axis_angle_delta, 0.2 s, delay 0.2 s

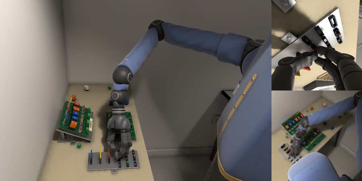R 566 87 38, -24 52 -82, -93 12 35, 0, tips 0 -8 175, 15 9 178, -15 4 176. Base. Camera 312 745 748, 25 -84 -47, -94 -32 7

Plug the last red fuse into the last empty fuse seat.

position: 0.7 -4.6 2.8; rotation: -0.13 0.99 -0.10 0.5; thumb: 0.0 0.9 -0.4; index: 0.0 -1.1 -0.4; middle: 0.0 -0.3 -0.2
base: 0.0 0.0 0.0
